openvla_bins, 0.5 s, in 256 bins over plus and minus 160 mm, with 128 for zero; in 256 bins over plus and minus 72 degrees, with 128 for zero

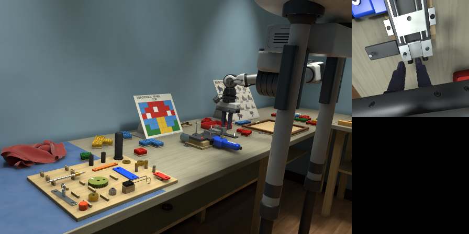R 251 43 1455, -7 98 20, -73 -19 66, 21. Base. Camera 397, 7 -98 -20

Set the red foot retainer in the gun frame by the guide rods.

103 86 89 128 128 127 141 128 128 128
